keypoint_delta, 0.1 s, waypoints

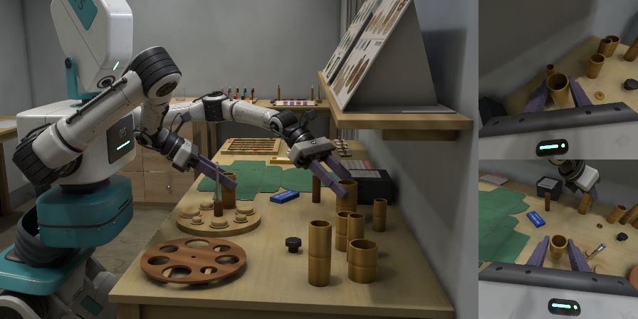R -28 370 1314, 82 56 6, 7 0 -100, 47. L 266 367 1210, 58 57 -59, -71 0 -70, 51. Base. Camera 458, 0 23 97, 100 2 0

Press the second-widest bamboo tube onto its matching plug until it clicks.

R501494499498501502498502502 L500500500508501508492501492 B499500500
